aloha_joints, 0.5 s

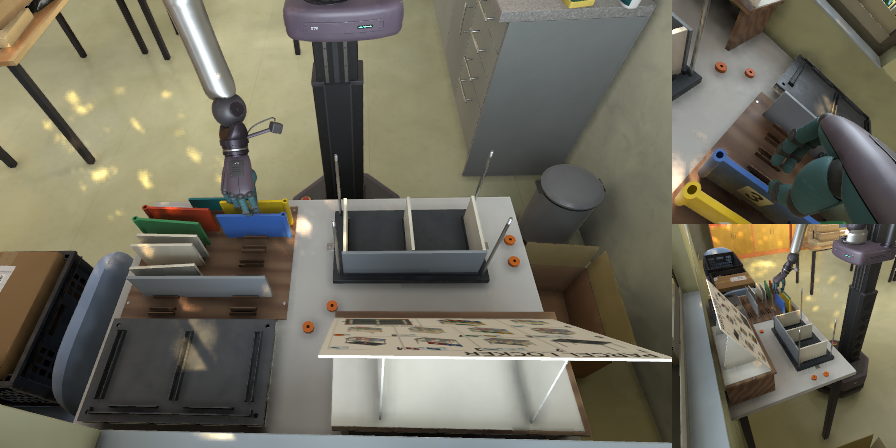R joints 66 76 30 106 -17 -16 -49, 459 -199 150, 0 1 -100, 100 7 0, 14, tips 15 33 124, 24 61 126, 7 61 126, -10 40 66, -21 39 60. Torso joints 928. Base. Camera 1058 71 917, -57 -6 -82, -3 100 -6
[1.146, 1.320, 0.523, 1.842, -0.303, -0.283, -0.849, 0.14, 0.015, 0.033, 0.124, 0.024, 0.061, 0.126, 0.007, 0.061, 0.126, -0.010, 0.040, 0.066, -0.021, 0.039, 0.060, 0.928, 0.000, 0.000, 0.000]

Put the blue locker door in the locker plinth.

[1.155, 1.370, 0.495, 1.785, -0.296, -0.305, -0.833, 0.14, 0.015, 0.033, 0.124, 0.024, 0.061, 0.126, 0.007, 0.062, 0.126, -0.010, 0.041, 0.065, -0.021, 0.039, 0.060, 0.928, 0.000, 0.000, 0.000]
